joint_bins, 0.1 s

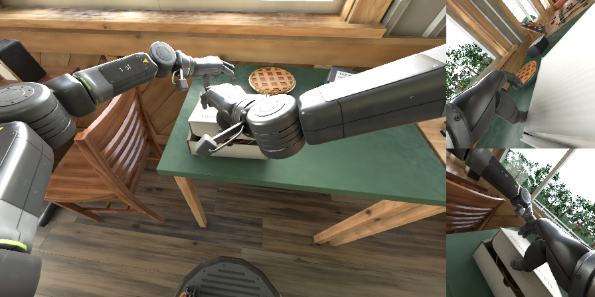R joints 129 19 -116 122 29 -51 105, 489 81 128, 37 27 -89, 72 52 46, 61, tips 13 9 124, 23 85 126, 7 86 125, -10 40 66, -21 39 60. L joints 99 32 -95 62 -39 34 117, 708 87 68, 28 -35 -89, -41 80 -45, 62, tips 15 -8 124, 23 -85 125, 6 -85 125, -10 -40 66, -21 -39 59. Torso joints 171. Base. Camera 165 12 442, 59 9 -80, 12 -99 -2

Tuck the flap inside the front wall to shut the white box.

128 128 128 128 128 128 128 121 128 127 129 128 128 128 128 128 128 128 128 128 128 128 128 128 128 128 128 128 128 128 172 128 128 128 128 128 128 128 128 128 128 128 128 128 128 128 128 128 128 128
